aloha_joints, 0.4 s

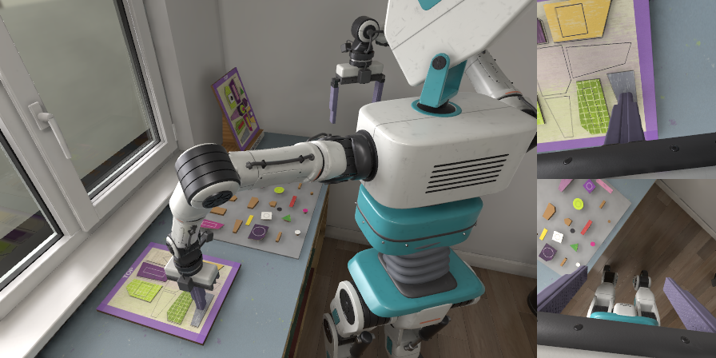R joints 117 6 -85 87 -63 98 -95, 370 40 1151, 0 0 -100, 0 -100 0, 128. L joints 51 124 -114 108 -79 30 -57, 48 598 793, 0 0 -100, -48 -88 0, 0. Torso joints 389. Base. Camera -491 485 1590, 80 -14 -59, -21 -98 -4
[0.884, 2.171, -1.992, 1.882, -1.374, 0.522, -0.993, 0.00, 2.048, 0.102, -1.487, 1.525, -1.098, 1.712, -1.663, 1.00, 0.389, 0.000, 0.000, 0.000]

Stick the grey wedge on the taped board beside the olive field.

[0.901, 2.137, -2.027, 1.855, -1.375, 0.500, -0.991, 0.00, 2.050, 0.094, -1.487, 1.515, -1.097, 1.714, -1.664, 1.00, 0.389, 0.000, 0.000, 0.000]
